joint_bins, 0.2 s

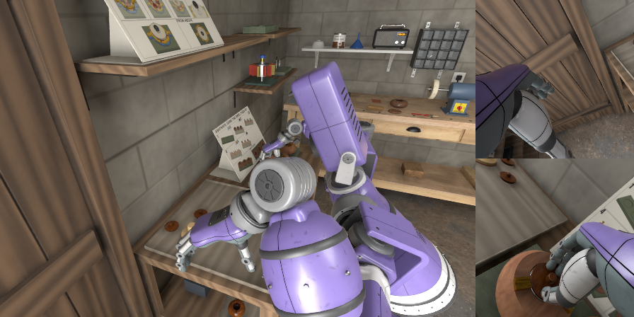R joints 121 117 -86 123 98 -54 -8, 358 -441 947, 3 2 -100, 97 22 3, 25, tips 15 25 124, 24 65 125, 6 65 125, -10 40 65. L joints 142 79 -51 114 97 -112 35, 370 350 1202, 0 0 -100, -100 0 0, 96, tips 15 12 123, 21 -106 124, 4 -106 125, -13 -107 122. Torso joints 360. Base. Camera 258 654 1592, 20 -85 -49, -98 -22 -2

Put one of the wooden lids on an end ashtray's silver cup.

128 128 131 128 130 125 129 64 128 128 128 128 128 128 128 128 128 128 128 128 128 128 128 128 128 128 128 255 128 128 128 128 128 128 128 128 128 128 128 128 128 128 128 128
